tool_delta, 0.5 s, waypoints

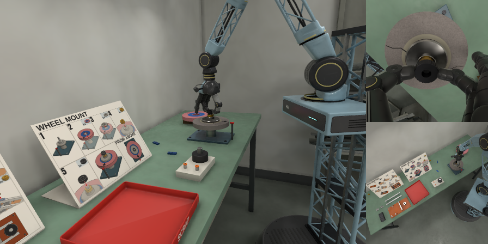R 134 293 1204, 1 100 1, -50 0 87, 36, tips 0 -32 159, 30 94 176, 0 27 159, -30 95 176. Camera 439, -2 27 96, 100 6 0

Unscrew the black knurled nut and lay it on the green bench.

R505498499501501385485t500516491i500501499m500476490r500499500
